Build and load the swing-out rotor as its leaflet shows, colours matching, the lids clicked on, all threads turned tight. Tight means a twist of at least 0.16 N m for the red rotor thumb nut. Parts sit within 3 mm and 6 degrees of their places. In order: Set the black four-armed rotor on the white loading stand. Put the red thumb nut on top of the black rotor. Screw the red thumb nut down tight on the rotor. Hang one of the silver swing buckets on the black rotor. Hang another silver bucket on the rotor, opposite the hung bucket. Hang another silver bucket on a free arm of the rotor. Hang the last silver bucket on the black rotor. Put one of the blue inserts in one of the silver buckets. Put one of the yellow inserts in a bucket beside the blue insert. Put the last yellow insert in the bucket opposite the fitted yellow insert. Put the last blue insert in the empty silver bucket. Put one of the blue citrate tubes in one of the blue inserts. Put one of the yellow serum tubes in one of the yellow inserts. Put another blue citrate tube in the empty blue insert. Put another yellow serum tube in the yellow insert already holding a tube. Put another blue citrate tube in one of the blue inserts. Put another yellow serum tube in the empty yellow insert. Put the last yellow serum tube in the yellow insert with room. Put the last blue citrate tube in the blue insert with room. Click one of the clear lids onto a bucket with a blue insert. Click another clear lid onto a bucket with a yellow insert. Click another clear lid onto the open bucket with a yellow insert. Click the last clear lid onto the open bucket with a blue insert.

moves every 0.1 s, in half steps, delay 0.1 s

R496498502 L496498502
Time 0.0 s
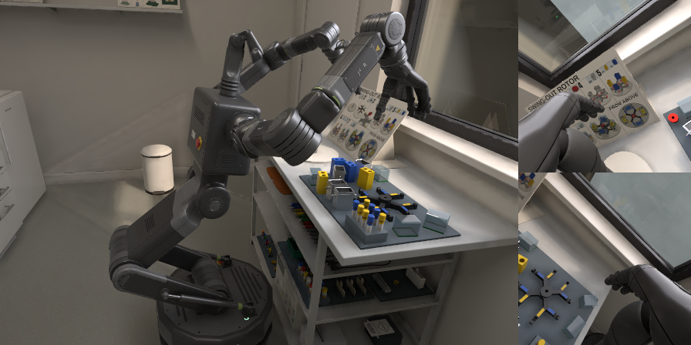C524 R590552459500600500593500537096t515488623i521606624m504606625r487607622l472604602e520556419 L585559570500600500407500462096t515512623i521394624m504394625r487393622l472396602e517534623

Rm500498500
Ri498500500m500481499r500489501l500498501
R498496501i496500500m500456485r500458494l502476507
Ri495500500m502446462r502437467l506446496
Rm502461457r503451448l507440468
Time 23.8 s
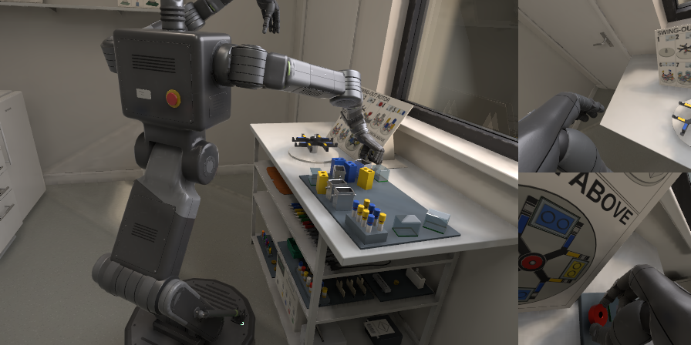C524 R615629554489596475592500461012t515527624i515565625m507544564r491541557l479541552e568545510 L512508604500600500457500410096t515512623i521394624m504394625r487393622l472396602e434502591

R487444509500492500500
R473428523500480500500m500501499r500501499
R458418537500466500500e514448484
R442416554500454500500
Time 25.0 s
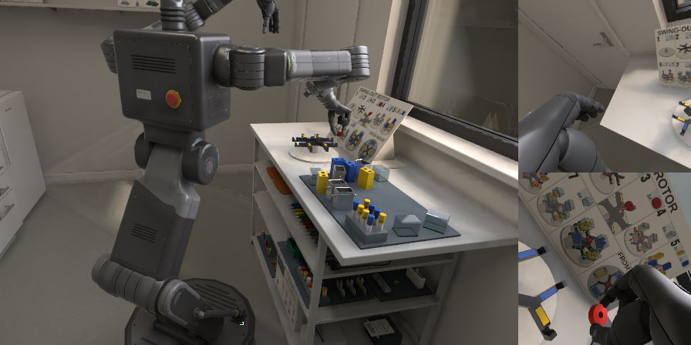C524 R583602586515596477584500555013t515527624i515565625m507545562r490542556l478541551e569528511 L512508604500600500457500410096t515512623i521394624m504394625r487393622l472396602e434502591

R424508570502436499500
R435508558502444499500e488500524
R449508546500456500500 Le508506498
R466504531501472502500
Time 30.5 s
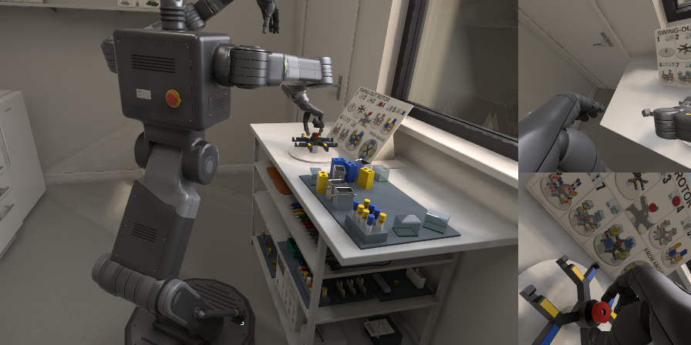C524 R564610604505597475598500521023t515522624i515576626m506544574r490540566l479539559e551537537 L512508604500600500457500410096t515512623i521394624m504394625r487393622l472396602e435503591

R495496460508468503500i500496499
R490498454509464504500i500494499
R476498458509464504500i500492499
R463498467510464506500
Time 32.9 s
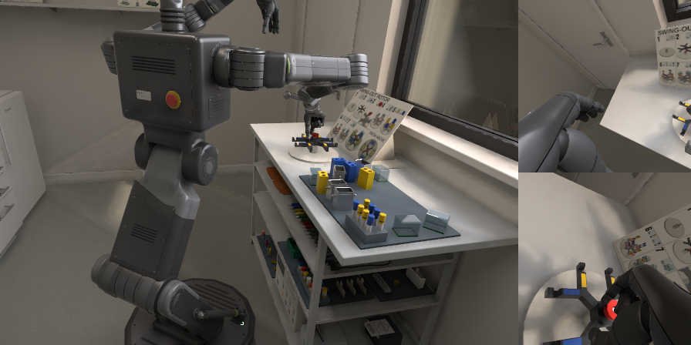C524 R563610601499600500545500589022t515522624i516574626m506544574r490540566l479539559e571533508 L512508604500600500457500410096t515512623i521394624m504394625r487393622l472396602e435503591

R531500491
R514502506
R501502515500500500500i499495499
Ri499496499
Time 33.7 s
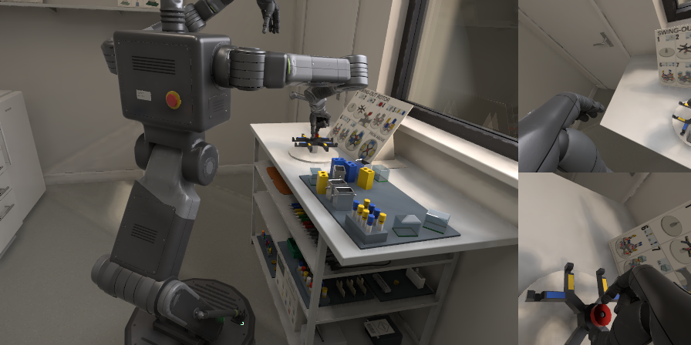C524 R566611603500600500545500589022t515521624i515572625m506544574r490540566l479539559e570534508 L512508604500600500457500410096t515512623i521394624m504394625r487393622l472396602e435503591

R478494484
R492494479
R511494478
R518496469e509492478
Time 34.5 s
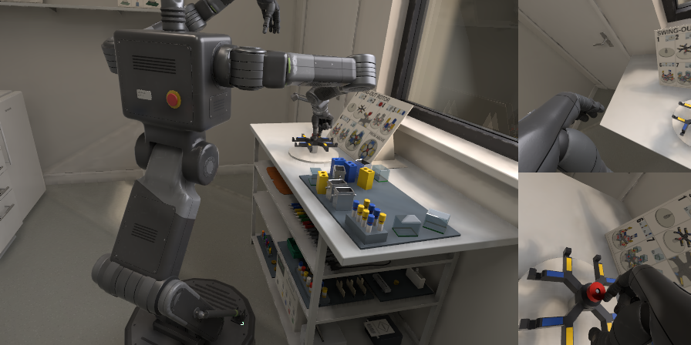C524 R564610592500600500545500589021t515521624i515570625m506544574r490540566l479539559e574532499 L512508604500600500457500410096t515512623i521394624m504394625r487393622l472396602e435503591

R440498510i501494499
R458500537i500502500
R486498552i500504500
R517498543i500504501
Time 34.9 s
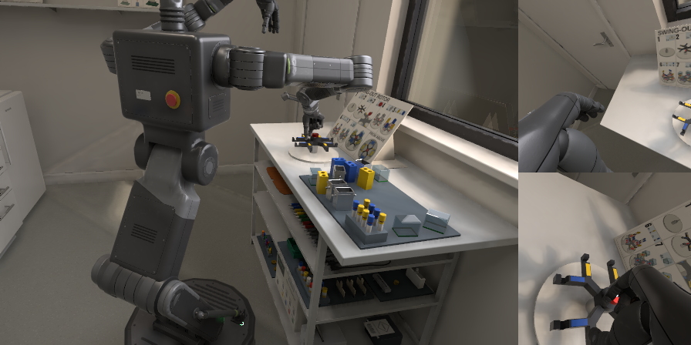C524 R557610598500600500545500589020t515522624i515570625m506544574r490540566l479539559e571534506 L512508605500600500457500410096t515512623i521394624m504394625r487393622l472396602e435503591

R539496523e495494512
R544496498e503492492
R538496483i499501500e507494483
R530500467
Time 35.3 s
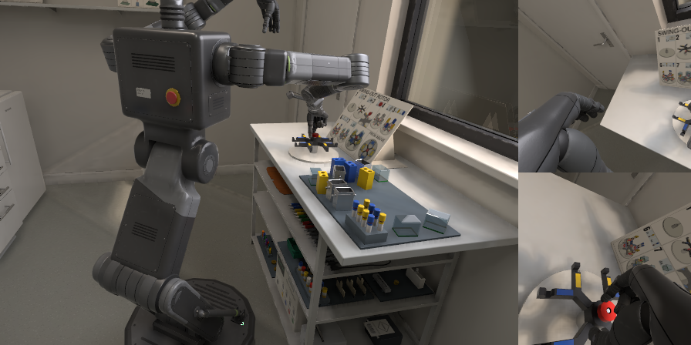C524 R565610601499600500545500590024t515522624i516577626m506544574r490540566l479539559e571533506 L512508605500600500457500410096t515512623i521394624m504394625r487393622l472396602e435503591

R514500457i499494499
R492498453
R467498458i500490499
R448498482i501490499
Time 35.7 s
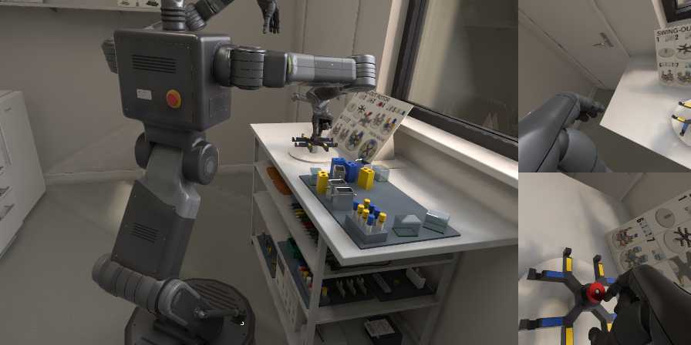C524 R566610592500600500545500589023t515521624i514575626m506544574r490540566l479539559e574533499 L513508604500600500457500410096t515512623i521394624m504394625r487393622l472396602e435503591

R439498509
R456498536i501500500
R483498551i500503500e483500549
R519498542e489494531
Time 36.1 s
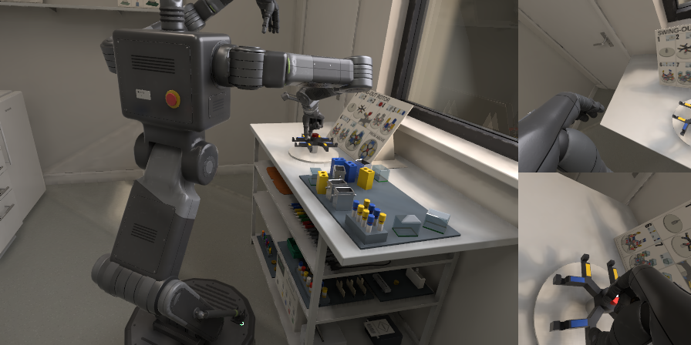C524 R557610598500600500545500589021t515521624i515570625m506544574r490540566l479539559e571534506 L512508605500600500457500410096t515512623i521394624m504394625r487393622l472396602e435503591

R540498522e496492513
R544498498e504498494
R540496482
R531498464i499500500
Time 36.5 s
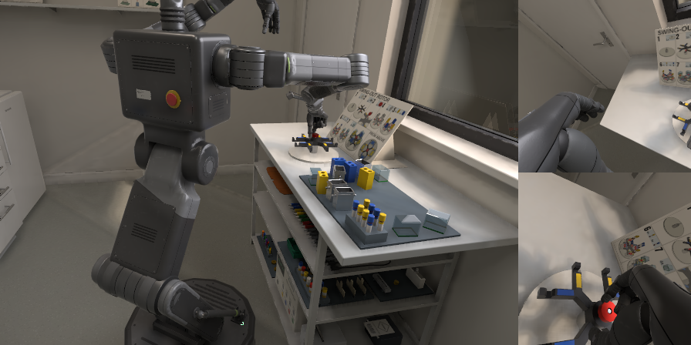C524 R565610601500600500544500590024t515522624i515577625m506544574r490540566l479539559e571533506 L512508605500600500457500410096t515512623i521394624m504394625r487393622l472396602e435503591

R513500455i499495500
R488500454i500493500
R467498461i501491500
R448498482i502491499
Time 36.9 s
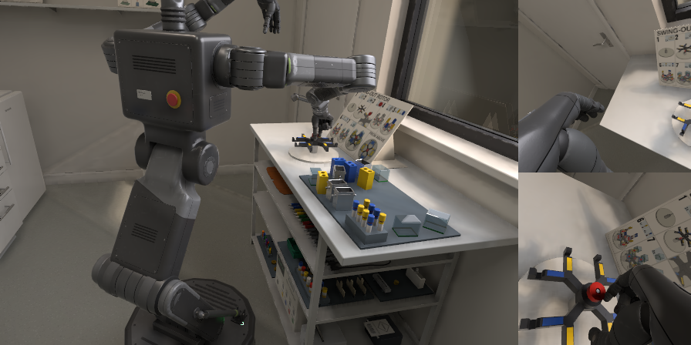C524 R566611593500600500546500589023t515521624i514575626m506544574r490540566l479539559e573533499 L513508604500600500457500410096t515512623i521394624m504394625r487393622l472396602e435503591

R440498506i502492499
R456498536i501498500
R482498552i500502500e483500549
R517498543i499503500e487496536
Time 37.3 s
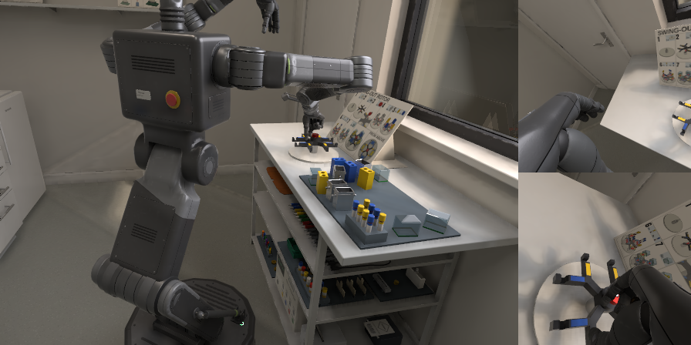C524 R557611598500600500545500589020t515521624i516570625m506544574r490540566l479539559e571534506 L512508605500600500457500410096t515512623i521394624m504394625r487393622l472396602e435503591

R540498522
R546496497
R539496480i499501500
R526498460i499499500
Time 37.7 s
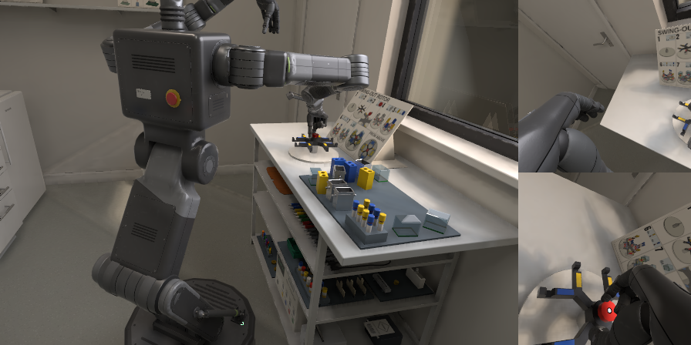C524 R566611600500600500545500589024t515522624i515578626m506544574r490540566l479539559e571533506 L512508605500600500457500410096t515512623i521394624m504394625r487393622l472396602e435503591

R512498449i499494500
R508498458i500491499
R510498484i501489499
R512496519i501496499
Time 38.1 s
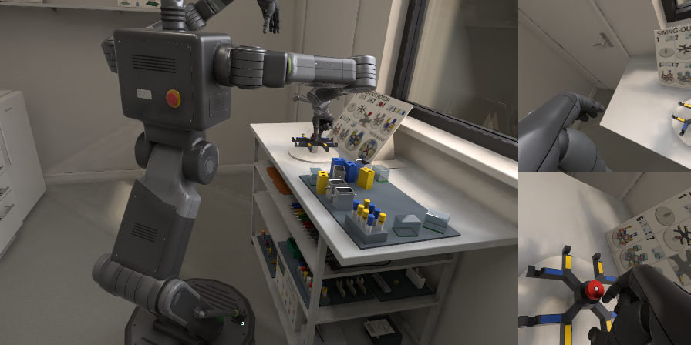C524 R568611593500600500545500589021t515521624i514571625m506544574r490540566l479539559e573533499 L512508604500600500457500410096t515512623i521394624m504394625r487393622l472396602e435503591

R507498544i501500500
R488500547i500502500e484498548
R474502538
R476498519
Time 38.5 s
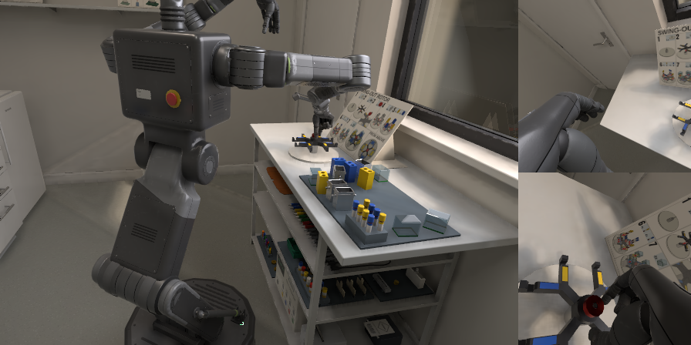C524 R567611603500600500545500589021t515521624i515572625m506544574r490540566l479539559e571533507 L512509605500600500457500410096t515512623i521394624m504394625r487393622l472396602e435503591

hold
R496496497
hold
hold
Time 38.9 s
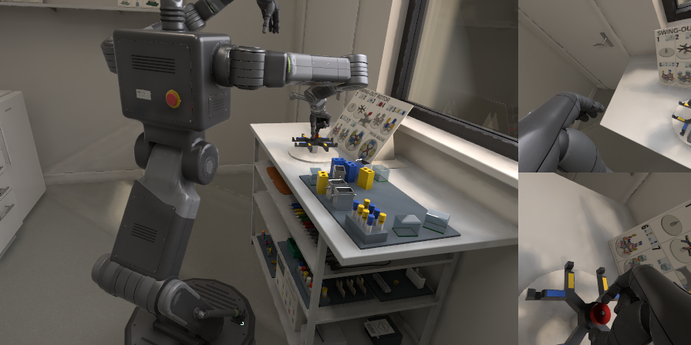C524 R566611602500600500545500589021t515521624i515572625m506544574r490540566l479539559e570533508 L512508604500600500457500410096t515512623i521394624m504394625r487393622l472396602e435503591

hold
hold
R497498499
R497498499
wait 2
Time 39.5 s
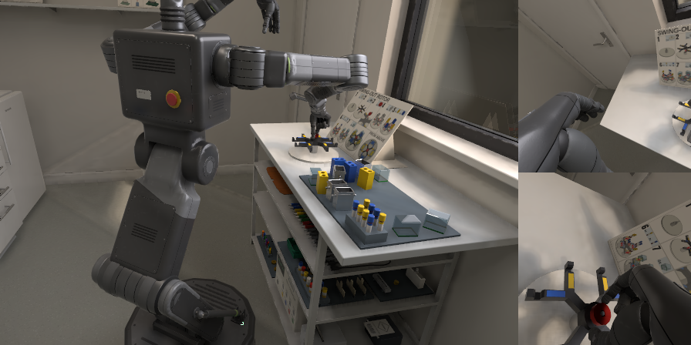C524 R566611603500600500545500589021t515521624i515572625m506544574r490540566l479539559e570533508 L512508604500600500457500410096t515512623i521394624m504394625r487393622l472396602e435503591

R486496494
R478494487
R493494481
R513496478i500498500
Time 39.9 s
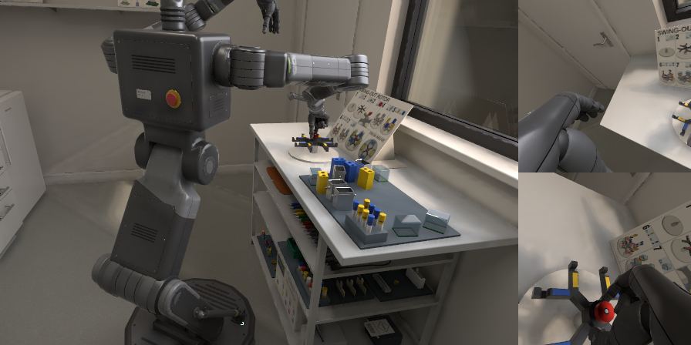C524 R564611601500600500545500589024t515521624i515577625m506544574r490540566l479539559e571533507 L512508604500600500457500410096t515512623i521394624m504394625r487393622l472396602e435503591

R519498468i500495500
R510498459i500493500
R489498456i501491499
R467498461i501489499
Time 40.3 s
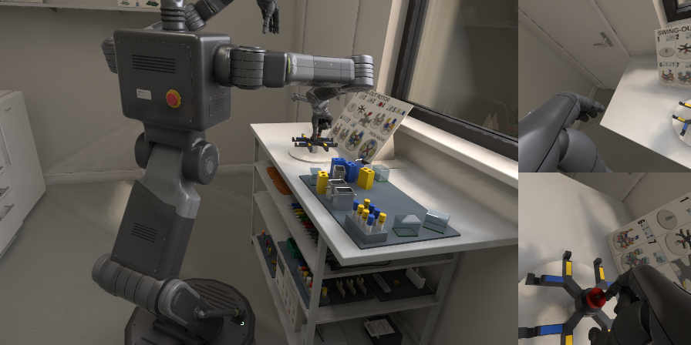C524 R567611595500600500545500589024t515521624i514577626m506544574r490540566l479539559e573533500 L512508604500600500457500410096t515512623i521394624m504394625r487393622l472396602e435503591

R448498482i502490499
R441498508i502493499e492502524
R458498537i500501500e485502546
R484498553i499504500e482502552
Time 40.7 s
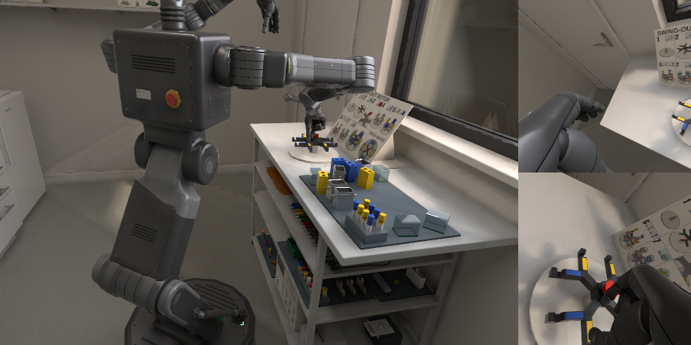C524 R558611595500600500545500589019t515521624i516568625m506544574r490540566l479539559e572534503 L512508604500600500457500410096t515512623i521394624m504394625r487393622l472396602e435503591

R517500543i499504501e489500531
R540496522
R547498499i500501500
R540496482
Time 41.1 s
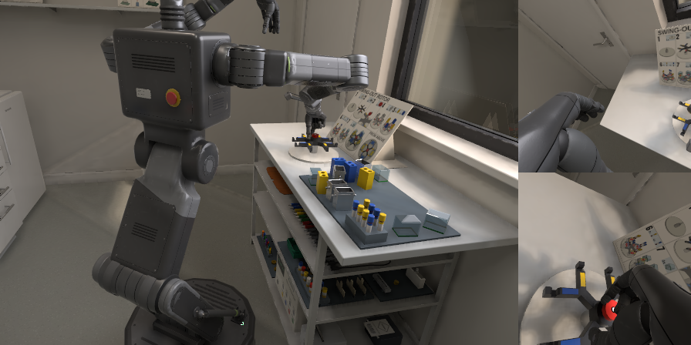C524 R563611602499600500544500590022t515522624i516574626m506544574r490540566l479539559e571534507 L512508605500600500457500410096t515512623i521394624m504394625r487393622l472396602e435503591

R530498467
R512498458
R488500454i499492499
R466498459i500491499
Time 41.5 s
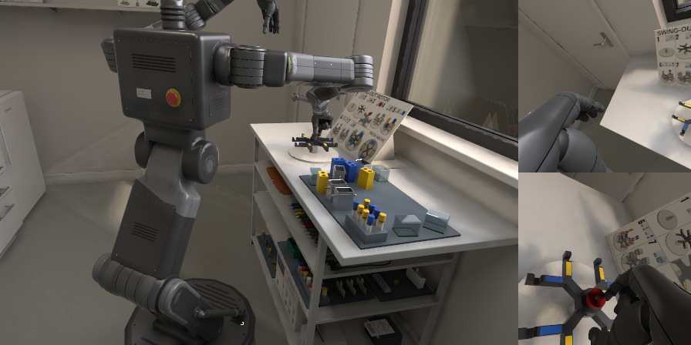C524 R567611595500600500545500589024t515522624i514578625m506544574r490540566l479539559e573533501 L512508604500600500457500410096t515512623i521394624m504394625r487393622l472396602e435503591

R448498482i501491499
R441498508i501493500e494498523
R457498535i501499500
R483498551i500502500
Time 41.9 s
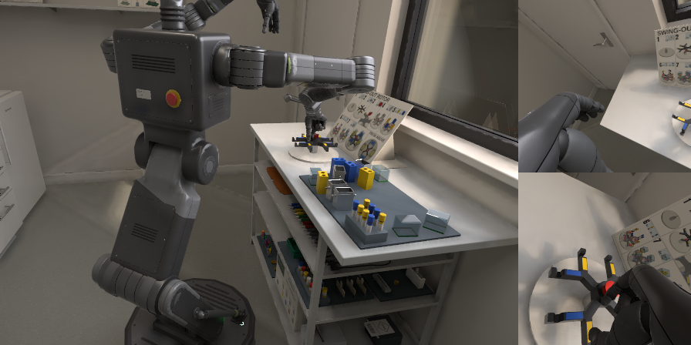C524 R557611596500600500545500589020t515521624i515569625m506544574r490540566l479539559e572534504 L512508604500600500457500410096t515512623i521394624m504394625r487393622l472396602e435503591

R517496543i500503500
R539498523
R544496498
R538496483
